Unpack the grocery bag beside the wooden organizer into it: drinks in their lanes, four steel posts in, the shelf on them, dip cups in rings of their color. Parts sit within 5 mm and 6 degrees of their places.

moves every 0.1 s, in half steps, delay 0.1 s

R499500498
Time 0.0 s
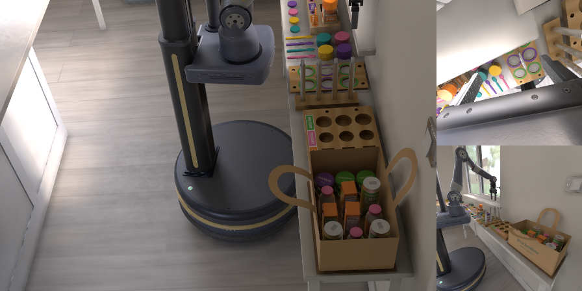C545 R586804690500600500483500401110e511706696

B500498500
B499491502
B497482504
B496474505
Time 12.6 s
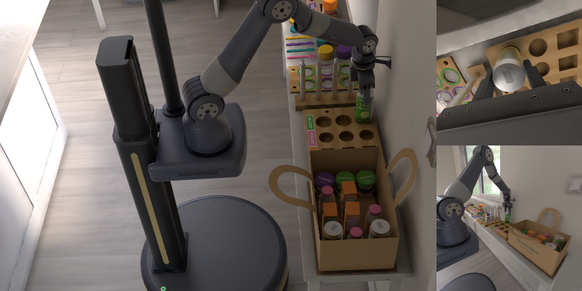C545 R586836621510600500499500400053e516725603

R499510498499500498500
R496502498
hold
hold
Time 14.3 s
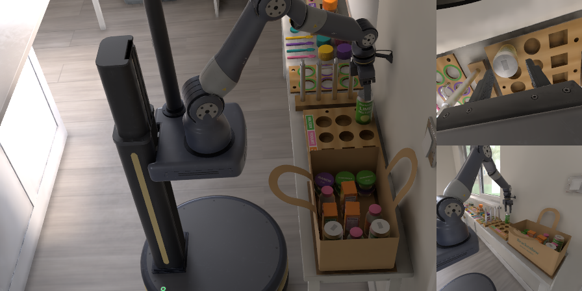C545 R585825618510599500501500400061e510720600

R463464394502488503500
R462478388499488503500
R461488386499488503500
R460492384499486503500
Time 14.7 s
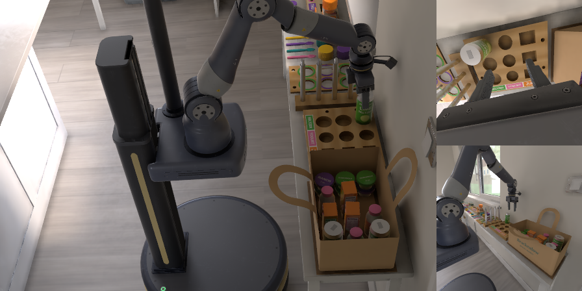C545 R576816592508600501510500401061e499712587

R460496384498486504500
R461496386498488504500
R461496386499488503500
R461498386499486503500
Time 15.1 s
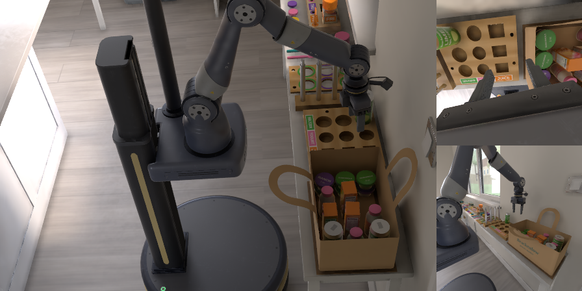C545 R568815567506600502521500402061e494710578

R461500386498486504500
R462500385498488504500
R463502387499488503500
R462504385499486503500
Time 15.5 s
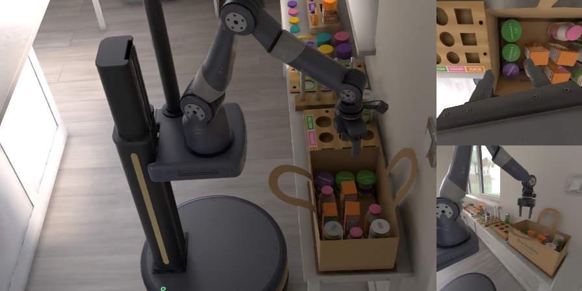C545 R561815545504600502529500404061e493710572

R461504386498486504500
R462506385498488504500
R463510387499488503500
R462514388498486501500
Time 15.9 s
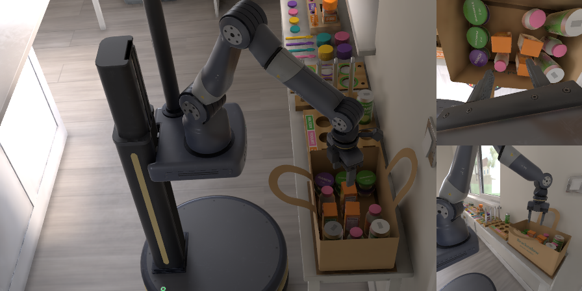C545 R552816516501600502540501408061e493714557

R463522394497486502500
R466528404497490502500
R479532433498494501500
R489530465498496501500
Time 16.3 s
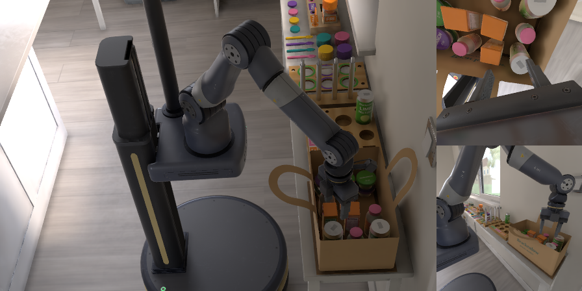C545 R544822494500600501548501412061e494720546

R495518487
hold
R501500502
hold
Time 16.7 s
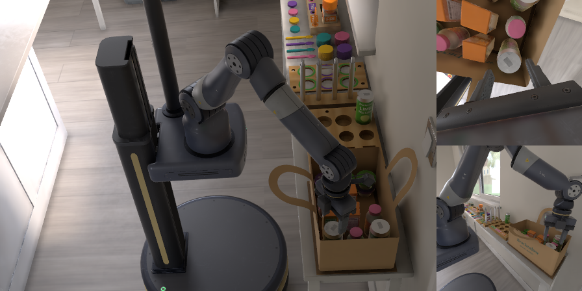C545 R543825490500600500549500413061e495722544

hold
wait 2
R499498503
hold
hold
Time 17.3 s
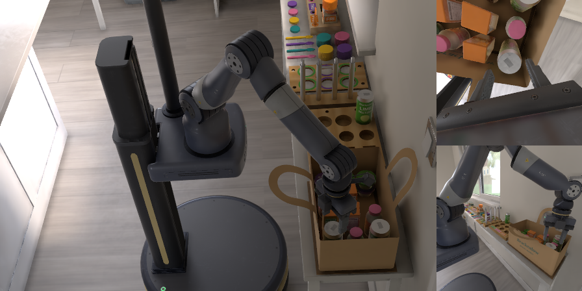C545 R543825491500600500549500413061e495722544

hold
R497518499
R497538499
R497552499
R498554501
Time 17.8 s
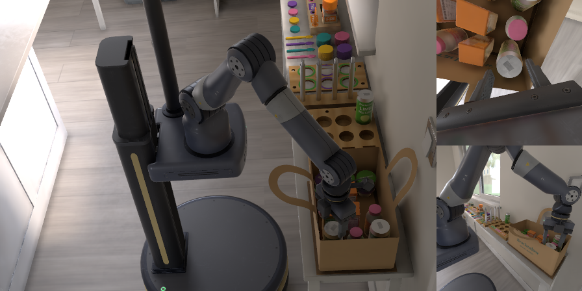C545 R543831491500600500549500413061e496723543

R498546501
R500528500
R498514501
hold
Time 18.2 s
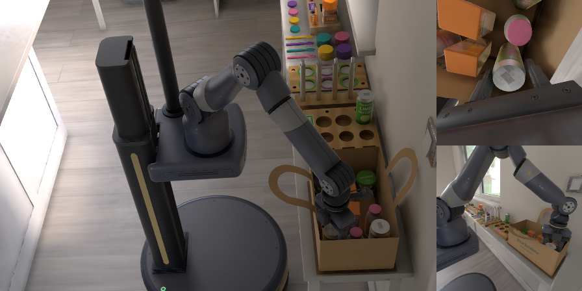C545 R543840491500600500549500413061e499727539

hold
R500498500500500500489
hold
hold
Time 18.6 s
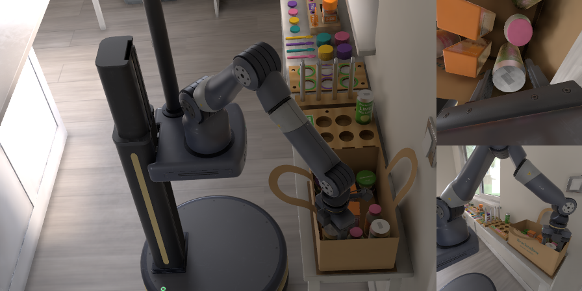C545 R543840490500600500549500413053e499727539

hold
hold
R498498501500500500496
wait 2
R498476501
R498448501500500500505
R500414500
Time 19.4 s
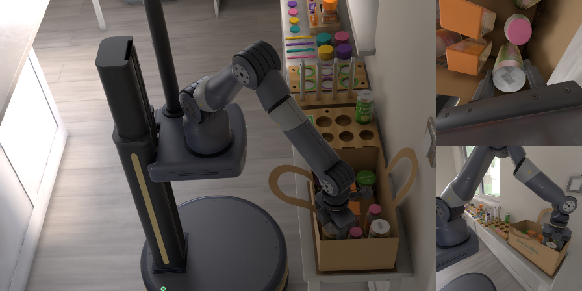C545 R543836491500600500549501413053e499727540

R501392502
R502382511
R503388521500502500500
R509406550500506500500
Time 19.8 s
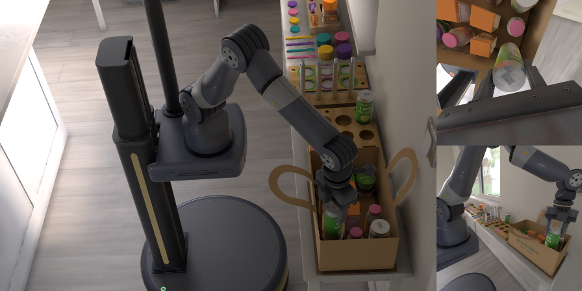C545 R544811493500600500548500413053e491717549

R515422580500510500500
R518444601500512500500
R522460612500512500500
R523476614500512500500
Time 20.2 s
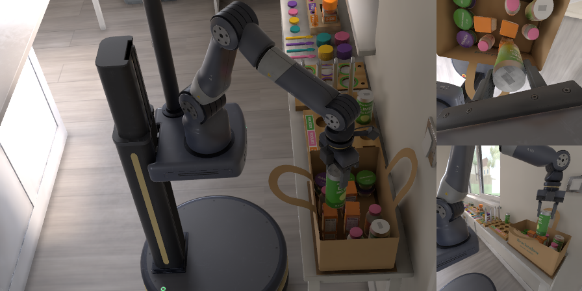C545 R548798513500600500541500409053e486709563

R523486617500514500500
R522494620500514500500
R523498617500514500500
R523500610502512499500
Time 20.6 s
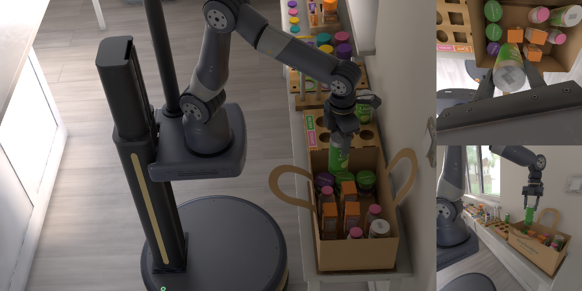C545 R553796539499600499531500405053e482706574

R519502598502512499500
R513504573500510500500
R512504556500506500500
R513504557502506499500
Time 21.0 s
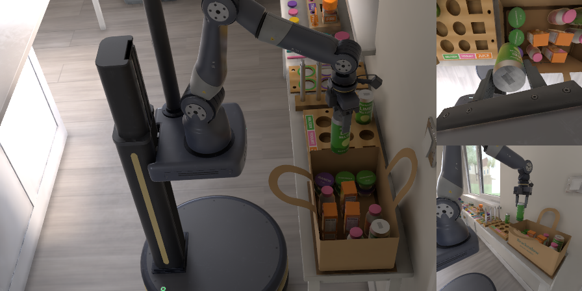C545 R556797557499600500525500403053e482705579

R515506572502508499500
R517510592500510500500
R522514608500512500500
R523516614500514500500
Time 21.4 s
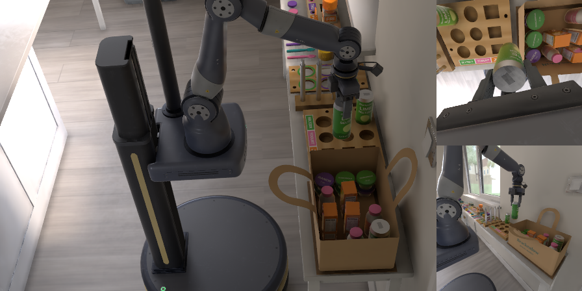C545 R560800577499600500517500401053e484705584

R523522614502514499500
R523530614502512499500
R521536611500512500500
R521546606500512500500
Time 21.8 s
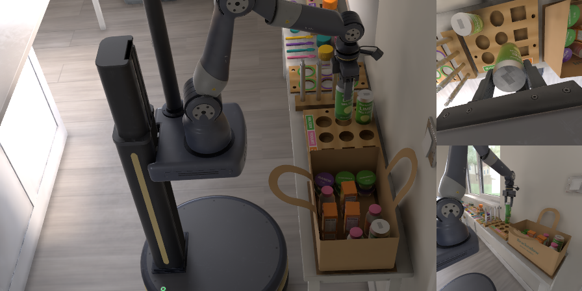C545 R565805599499600500508500400053e489707589

R519558598502512499500
R515574577502510499500
R513584557502506499500
R507572531
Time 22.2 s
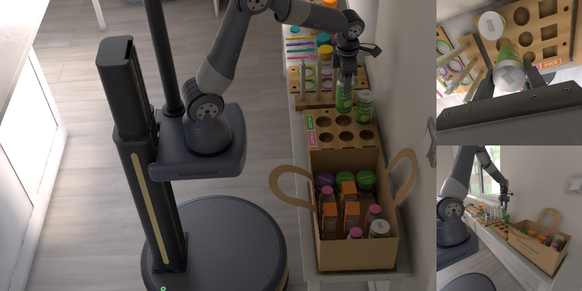C545 R569822620499600500500500400053e502715600

R501548509
R499524498500502500500
hold
hold
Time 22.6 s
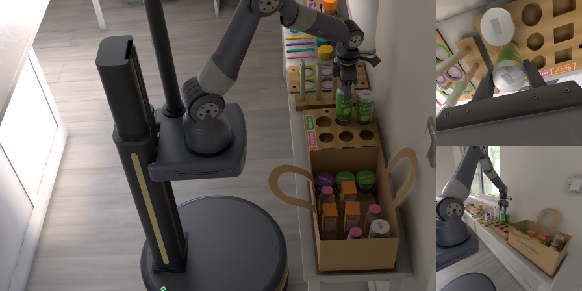C545 R569829621499600500499500400053e506717602

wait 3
R498496497
R497496495
hold
hold
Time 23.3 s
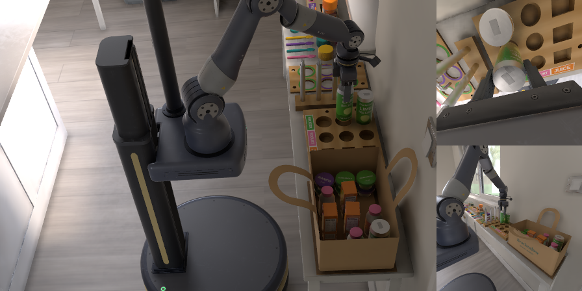C545 R569829621499600500499500400053e506717602

hold
R500502500
R500508500
R499512498
R497516499
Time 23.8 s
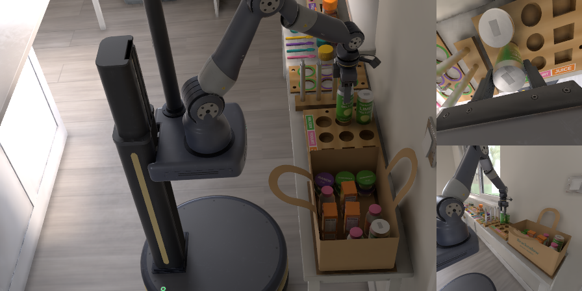C545 R569831621499600500499500400053e507718602

R497520499
R497522499
R499524498
R499522498
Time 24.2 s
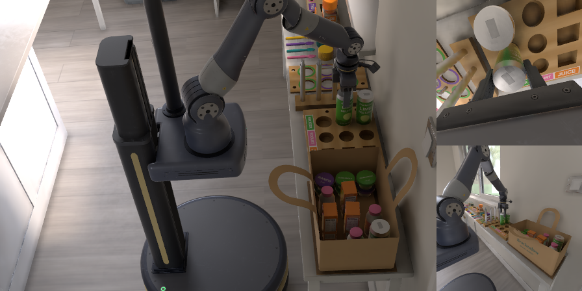C545 R569837621499600500499500400053e510720603

R499512498
hold
hold
R497500499500500500510
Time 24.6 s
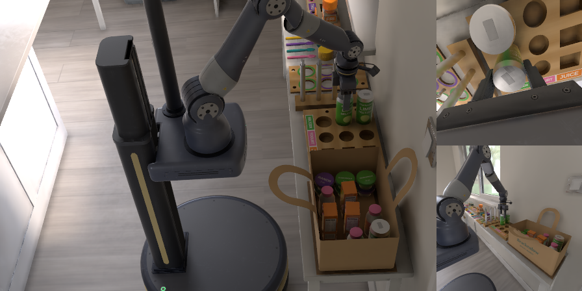C545 R569838621499600500499500400053e511721603

R497500499500500500508
hold
R499498498
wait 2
R499474498
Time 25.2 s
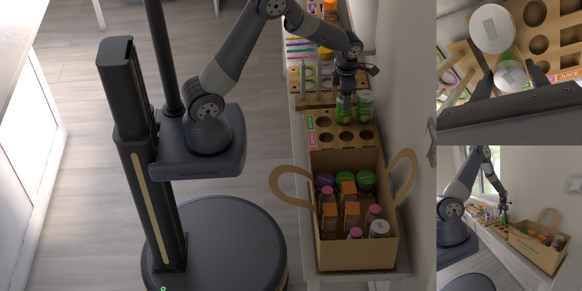C545 R569839621499600500499500400061e511721603

R500446496
R499426479502498499500
R499420459500494500500
R500432426500490500500
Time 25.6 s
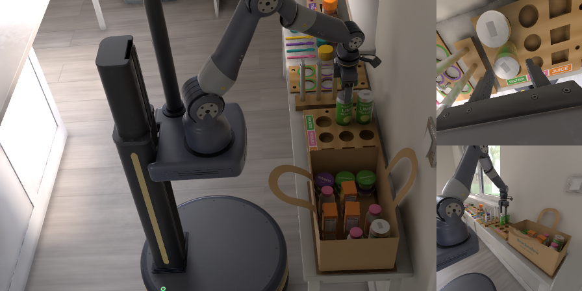C545 R569824617500600500501500400061e503715599

R502450397500488500500
R503468380500488500500
R503482375500486500500
R504492372498486501500
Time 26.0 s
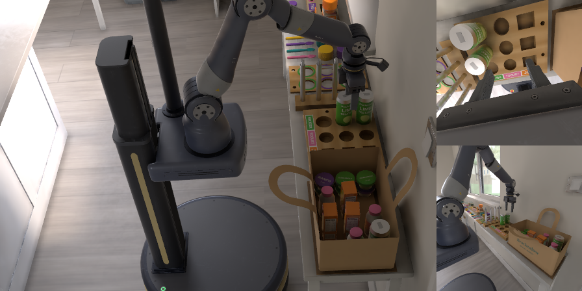C545 R570816592500600501511501401061e499712588

R502496373498486501500
R503498375500486500500
R503500375500486500500
R504500372497484499500
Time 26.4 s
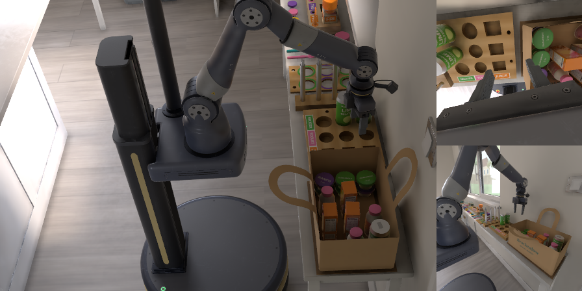C545 R571816564500600501521501402061e500713578

R504500372497484499500
R504502377500486500500
R505504374500486500500
R505504374500486500500
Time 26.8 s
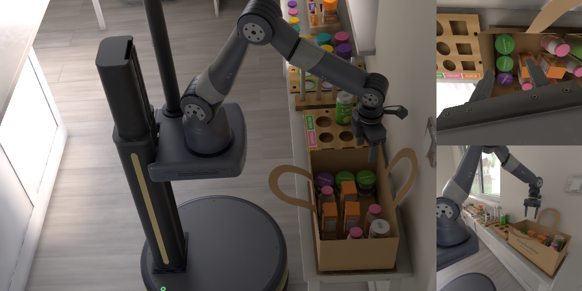C545 R572816536500600501533501405061e504718566

R503506375499486498500
R503508375497486499500
R503512375498486501500
R504518381500486500500
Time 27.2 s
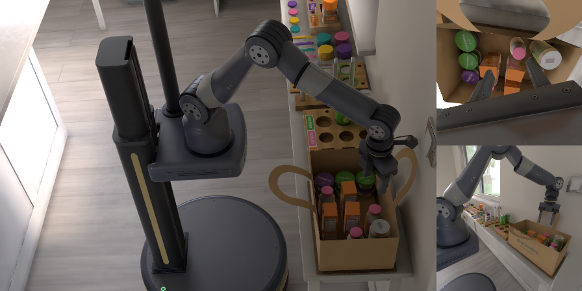C545 R574818508499600501543501410061e509727552

R504524389499488498500
R503528422497492499500
R501530458497496499500
R500518484499498498500
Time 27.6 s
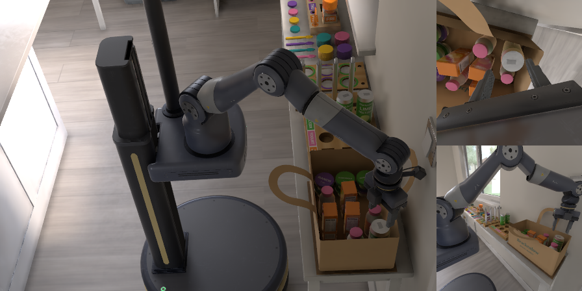C545 R574825490500600500549500413061e513737541

hold
hold
hold
hold
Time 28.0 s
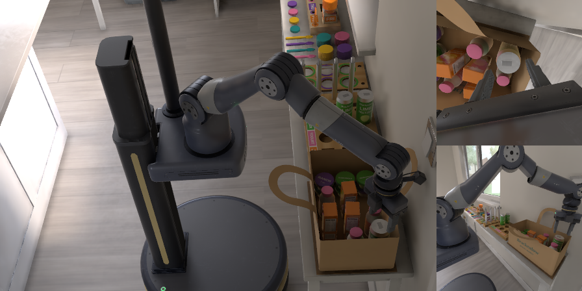C545 R574825490500600500549500413061e513737540

hold
R499498503
R500498504
hold
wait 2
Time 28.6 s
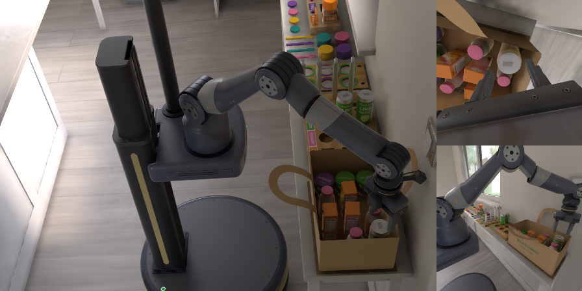C545 R575825490500600500549500413061e513737541

R496516500
R496536500
R498552501
R498556501
R498544501
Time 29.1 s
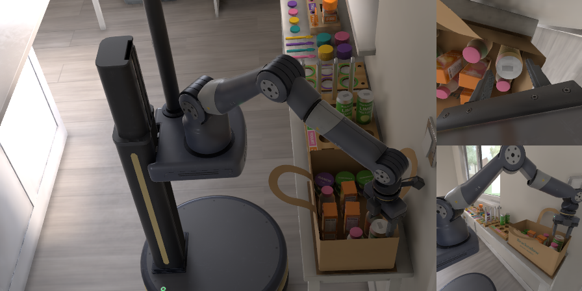C545 R574832490500600500549500413061e514740539

R498528501
R498512501
hold
R498498501
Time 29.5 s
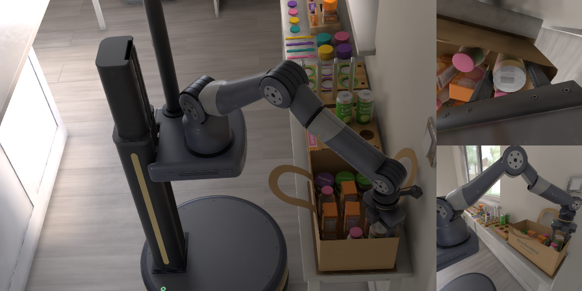C545 R574840490500600500549500413061e515743538

R498498501500500500489
hold
hold
hold
hold
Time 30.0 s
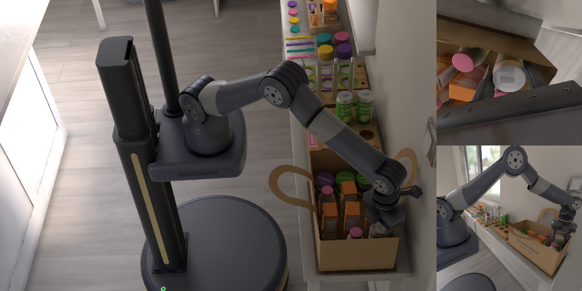C545 R574840490500600500549500413053e515743538

R498498501500500500496
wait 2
R498474501
R498444501500500500505
R498406501
R499384505
R495380524500502500500
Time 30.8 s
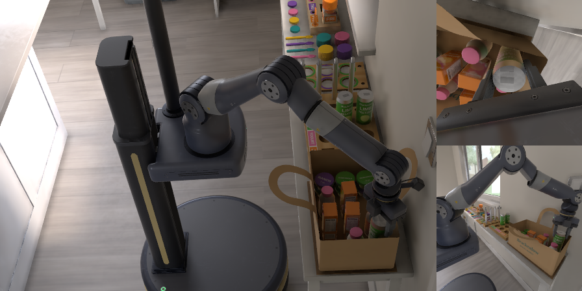C545 R574829490500600500549500413053e513738540

R492392549500506500500
R485414581500508500500
R480434604500512500500
R480454616500514500500
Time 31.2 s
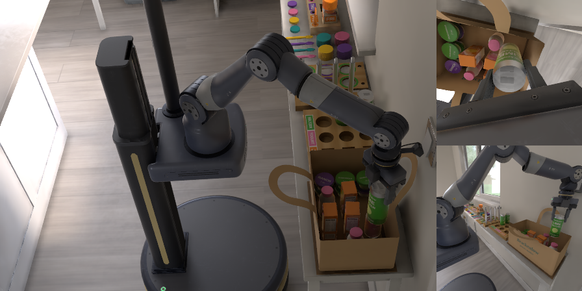C545 R572804503500600500545500411053e504722553

R480468623500514500500
R478480624500514500500
R477486625500514500500
R478492624501514502500
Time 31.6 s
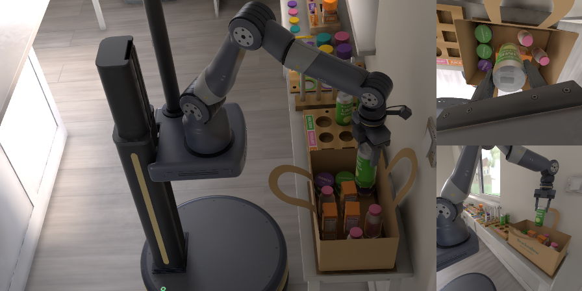C545 R568798530500600500534499406053e494712569

R481496618501514502500
R483498594500510500500
R488498570502508499500
R489500560502506499500
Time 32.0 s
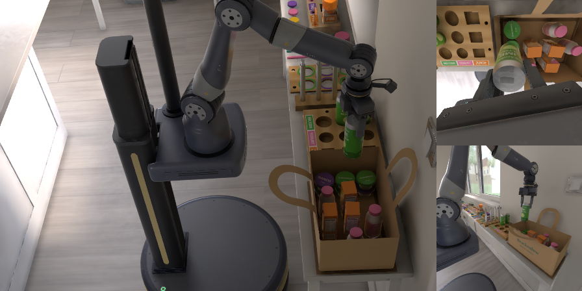C545 R564798552500600499527499404053e489708576

R489502567500508500500
R485504588500510500500
R482508611500512500500
R481512621500514500500
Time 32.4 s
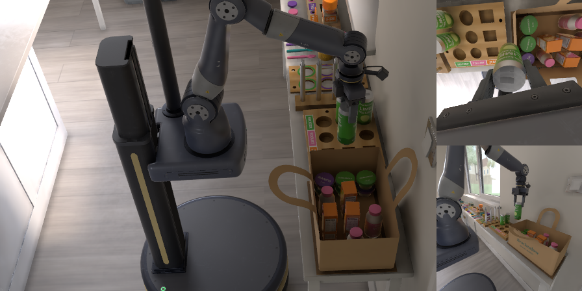C545 R561799568500600500520500402053e485706582

R480516623502514499500
R479522622502514499500
R480532619500514500500
R481546613501512502500
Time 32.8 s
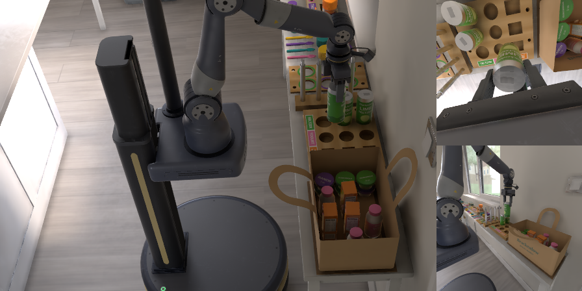C545 R556804598500600499508499400053e482705591

R483560605503512501500
R488576582502510499500
R490588557500506500500
R495580531
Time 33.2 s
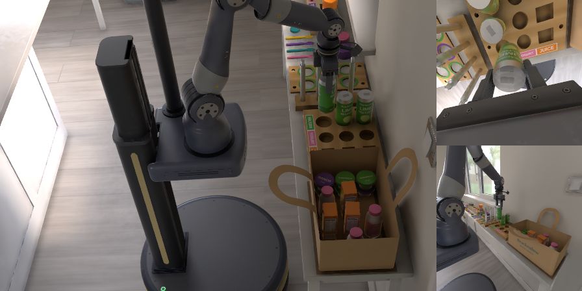C545 R553816617500600500501500400053e488707597

R498556508502502499500
R499526498
R498506497
hold
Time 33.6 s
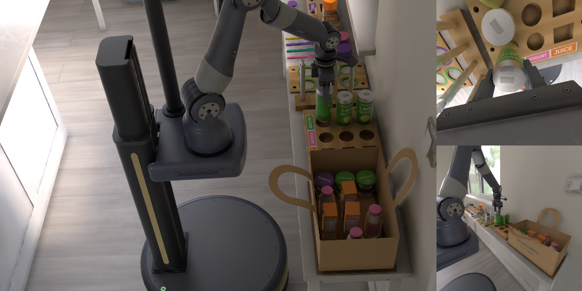C545 R553829622500600500499500400053e495711601

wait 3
R501498497
R500498496
hold
R499498498
